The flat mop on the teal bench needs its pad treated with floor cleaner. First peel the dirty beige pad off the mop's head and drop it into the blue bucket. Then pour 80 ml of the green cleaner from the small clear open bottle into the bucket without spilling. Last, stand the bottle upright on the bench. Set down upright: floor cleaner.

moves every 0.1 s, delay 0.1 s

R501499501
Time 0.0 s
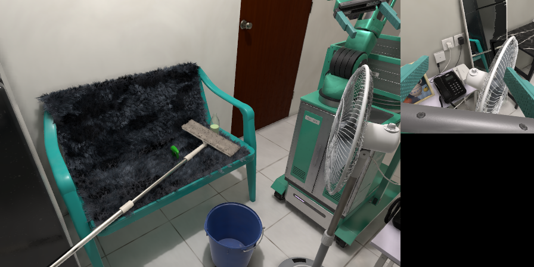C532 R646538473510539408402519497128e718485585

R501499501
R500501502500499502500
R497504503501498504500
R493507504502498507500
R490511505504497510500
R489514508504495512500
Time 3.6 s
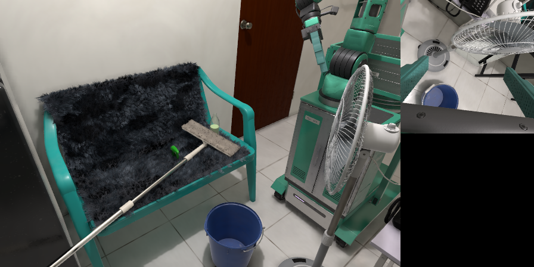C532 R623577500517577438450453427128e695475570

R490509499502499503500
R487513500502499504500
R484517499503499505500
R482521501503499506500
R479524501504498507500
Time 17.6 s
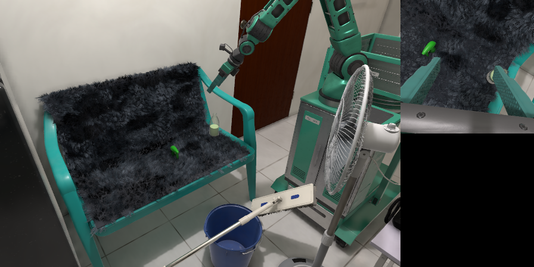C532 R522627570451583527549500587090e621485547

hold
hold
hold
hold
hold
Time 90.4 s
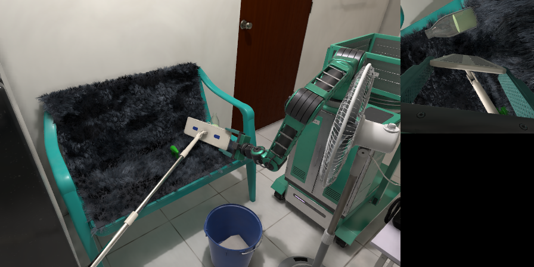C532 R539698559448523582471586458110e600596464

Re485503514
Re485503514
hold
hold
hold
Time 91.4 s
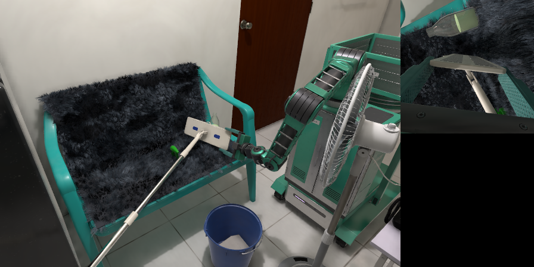C532 R539697559448523583476589460110e600596464

R499490502512496484500e496502504
R499488502514495482500e496501504
R500488502515494480500e495502505
R500488502516494479500e494501506
R500487503516495479500e494501506
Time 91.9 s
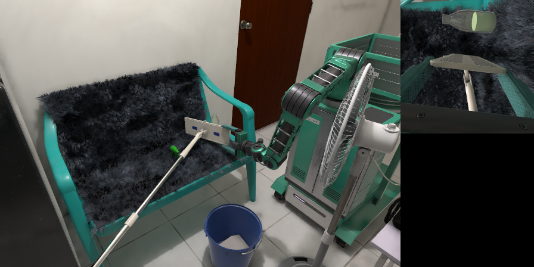C532 R538692560448521583509598481110e597593467

R499487502516496480500e494500506
R500487502515497481500e495501505
R500488503514497483500e496503505
R500490503511498486500e497505503
R500492502509498490500e498506502
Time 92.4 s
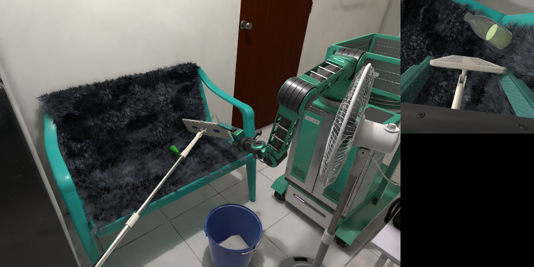C532 R537686561448518584543590507110e594588470

R500495501506499494500e499508501
R501497501
R501498501
hold
R501499501501501500500
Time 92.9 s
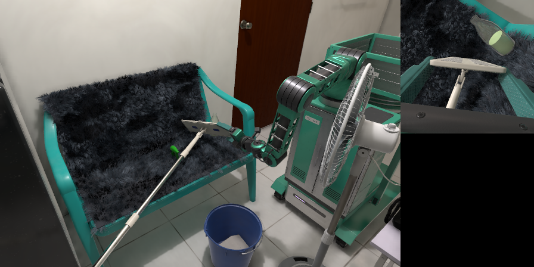C532 R537685561448517584550586513110e593587471

hold
hold
R500494501504499495500
R498491500508497490500
R497491500510496486500
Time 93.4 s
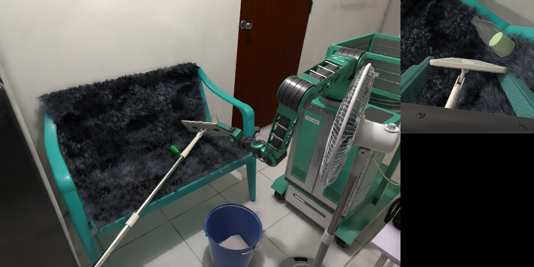C532 R537684561448517584554582517110e593587470

R497495500510495486500
R497495501510495486500
R497496501510494486500
R497497501509494486500
R497497500509494486500
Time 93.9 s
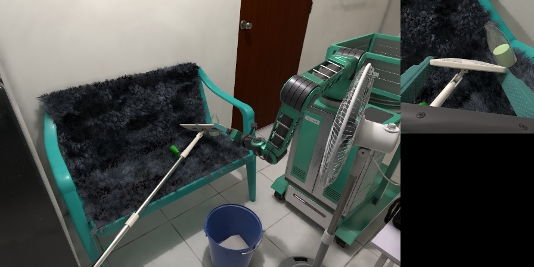C532 R535682561445517582571561535110e595586468

R497499499509493487500
R497503498509492486500
R498507498508491486500e501509499
R500510497507491486500e500506500
R501513496505491485500e500503500
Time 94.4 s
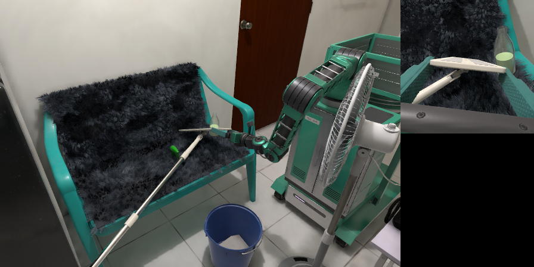C532 R533684560439519577577536552110e597587466

R501516495504492484500
R503519495502492483500
R505521495501491483500
R507523496500491483500
R509525497499492484500
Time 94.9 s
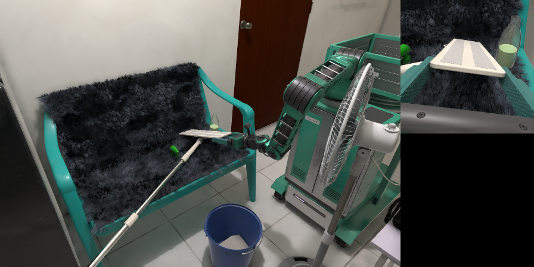C532 R535693557435533569574509566110e597586466

R512524498496493487500
R514522500494494489500
R516519503494495491500
R518516506495495493500
R520512509496495494500
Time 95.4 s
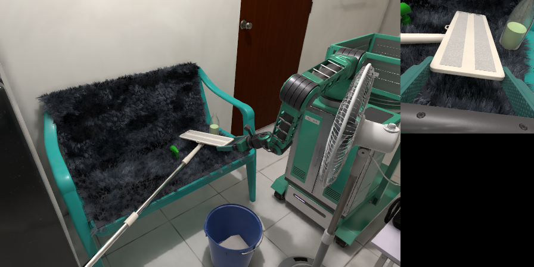C532 R541705557435549558566500575110e595585469

R519508510496495495500
R517505510497496496500
R515503510498498497500
R511501508499500497500
R507500506499500498500
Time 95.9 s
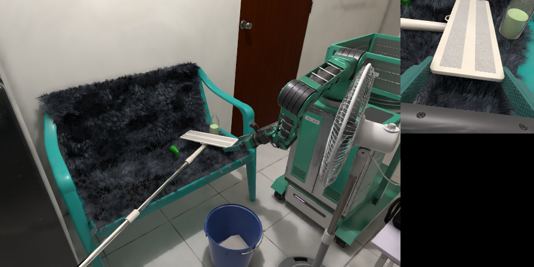C532 R549708561433556548558500581110e594591469

R504500503
hold
hold
hold
R502500501500502499516
hold
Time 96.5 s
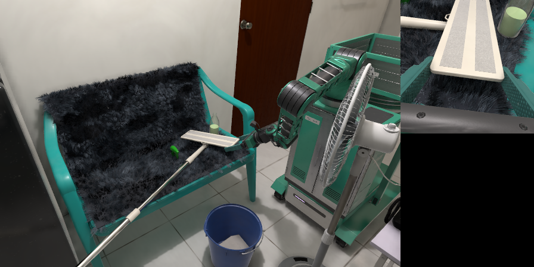C532 R550708561433557547557500582110e594591470

hold
hold
R501499502
hold
R501496500500500500500
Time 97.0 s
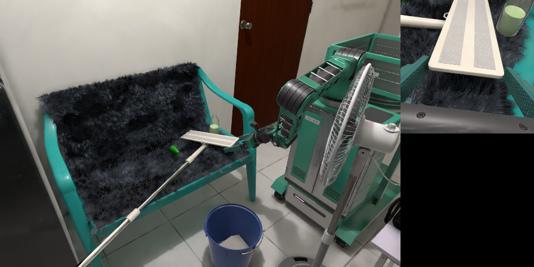C532 R550709562434558548559500581126e593590470

R504492498
R508483495
R512473492
R511468490499501500500
R507470489497502500500
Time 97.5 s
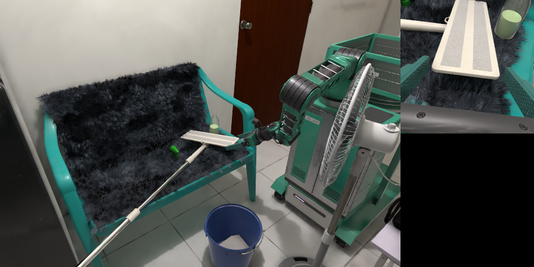C532 R553702560434558548559500581126e595584468

R499477488493504499500
R490484486489506499500
R482490486486507498500
R476493484483508498500e476441551
R474493483482509498500e479445555
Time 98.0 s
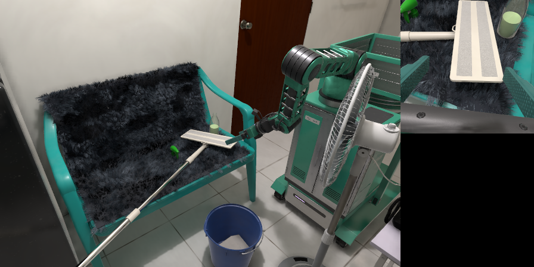C532 R550692553439565544565510576126e593559475

R475494482482509497500e485455550
R475494482482509497500e489463546
R475494482482509497500e490471544
R474494482482509498500e491478541
R474495482482509498500
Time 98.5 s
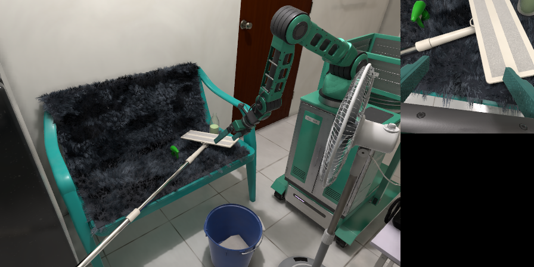C532 R537689544448579531577528558126e586533501

R474496481482508497500
R473496480482508497500
R471497479482509498460
R470500476482509498460
R470501476482508498460
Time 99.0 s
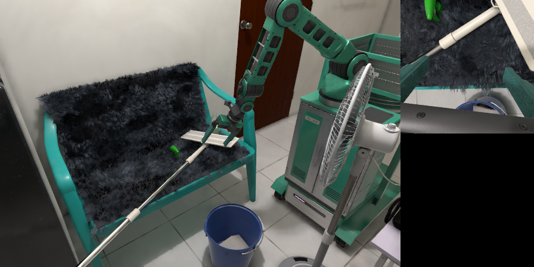C532 R522687533455588512586539534126e584525519

R468502475482509498500
R468504474482509498500
R467506473482509498460
R465506472482509498464
R465507471482508498500
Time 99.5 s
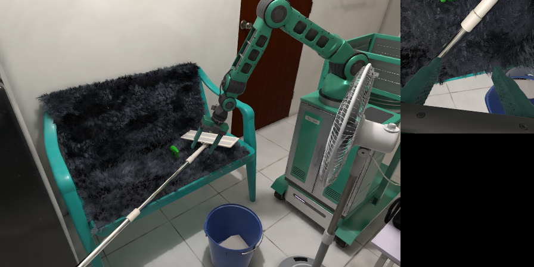C532 R505689520459591491591542506086e578529531

R464507470482508498500e478539520
R463507470482509498500e479543520
R464507471482509499500
R464508471482509499500
R464507472483509498500
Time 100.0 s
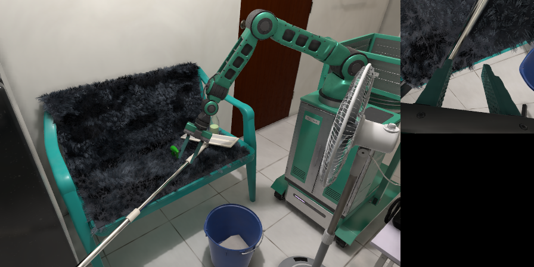C532 R486693504459586470591536479050e570544542

R463507470482509498500
R464506471482509499500
R465506472483509499500
R471504476485508499500
R479503483489506499500
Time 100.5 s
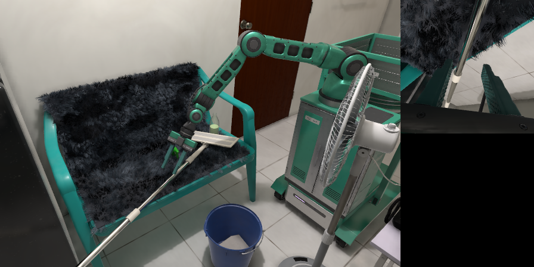C532 R467697489456576452587523456050e563565549

R488501491494503500500
R496500496
hold
hold
hold
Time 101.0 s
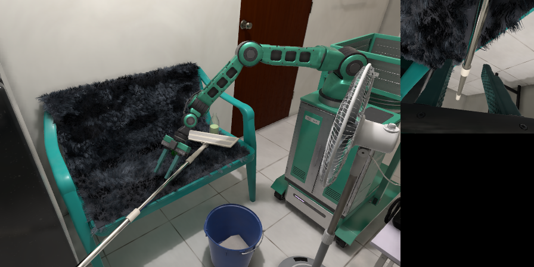C532 R460698484454571447585517450050e562574550

R501498500499500500500
R501499500499500500494
R500504499
R498510496
R496520493
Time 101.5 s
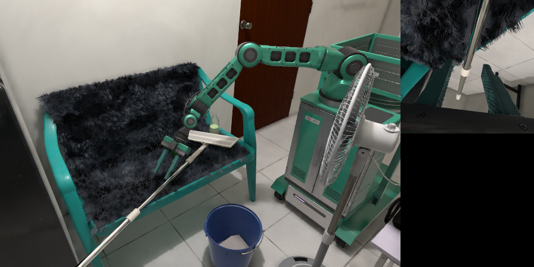C532 R460700484454571446585517450047e562575550

R493528491500500500496
R493529491
R495526493
R497519495
R499516497
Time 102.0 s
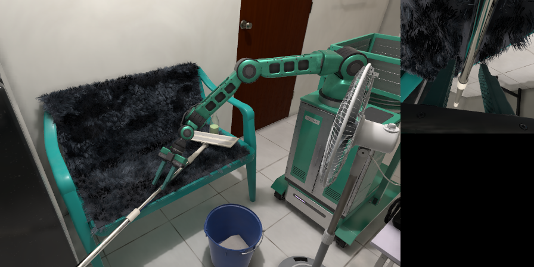C532 R457714480455571446585516450040e562592546

R500509499
R500505499
R501501500
hold
hold
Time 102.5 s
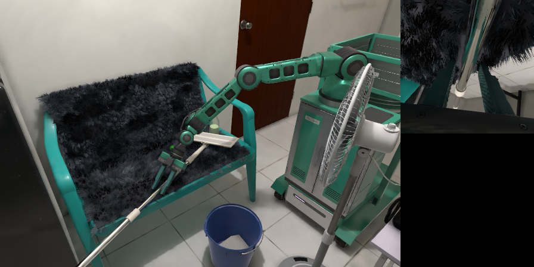C532 R456718479454571446585516450040e562599544

R501498500500500500494
hold
hold
hold
R502498500500500501494
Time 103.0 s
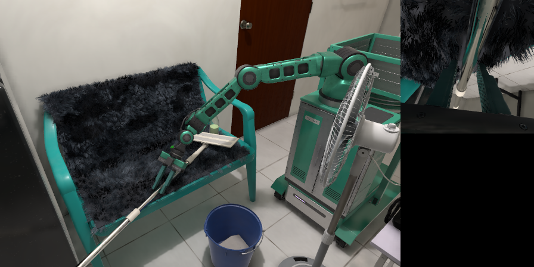C532 R456718479455571447585516450034e562599544

hold
R502498500500500500494
hold
R502498500500500500494
hold
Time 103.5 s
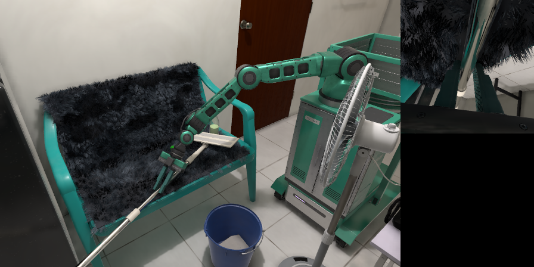C532 R456718479454571447585517450022e562599544

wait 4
R502497500
hold
hold
R501495500
R501493501499500501500
R498492503499501501500
R495493506499502501500
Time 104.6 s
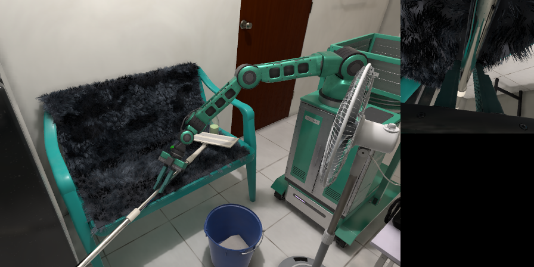C532 R456717479454571447584517449022e562598544

R493494507499502501500
R492495508499502501500
R492496508500502500500
R492495509500502500500
R494497507500502500500
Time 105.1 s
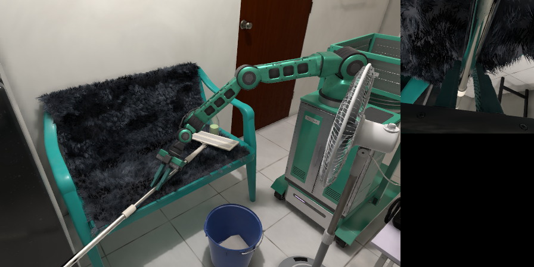C532 R452716482452570448583517446021e562600545

R497499505
R500500502501501500500
R501499501
hold
hold
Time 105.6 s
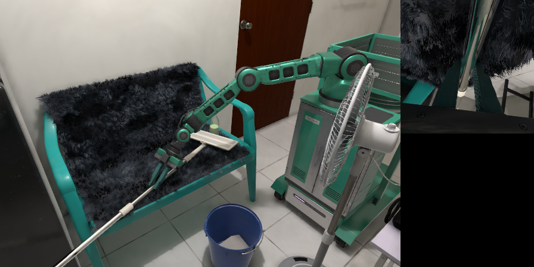C532 R449717484451571450581517444021e563602545

hold
R502499500500500500521
hold
hold
hold
hold
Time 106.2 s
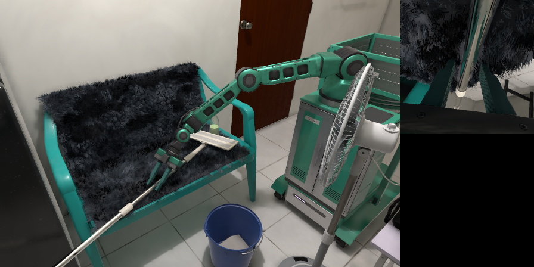C532 R449717484451571450581517444042e563602545

hold
hold
R504493502
R506486505
R509475509
